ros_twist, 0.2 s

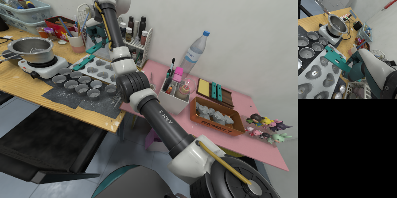R 771 -208 152, 9 -8 -99, 78 62 2, 12, tips 17 27 124, 15 64 126, 7 44 65, -10 42 58, -22 41 52. Base. Head -38 36. Camera 231 -56 429, 39 -50 -78, -57 -79 22

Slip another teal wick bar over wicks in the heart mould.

twist: {linear: {x: 0.050, y: 0.104, z: -0.193}, angular: {x: 0.05, y: 0.14, z: 0.03}}
gripper: {position: 0.000}
thumb: {thumb_x: 0.000, thumb_y: 0.000, thumb_z: 0.000}
index: {index_x: 0.000, index_y: 0.000, index_z: 0.000}
middle: {middle_x: 0.000, middle_y: 0.000, middle_z: 0.000}
ring: {ring_x: 0.000, ring_y: 0.000, ring_z: 0.000}
little: {little_x: 0.000, little_y: 0.000, little_z: 0.000}
cmd_vel: {linear: {x: 0.000, y: 0.000}, angular: {z: 0.00}}
head: {pan: 0.00, tilt: 0.00}
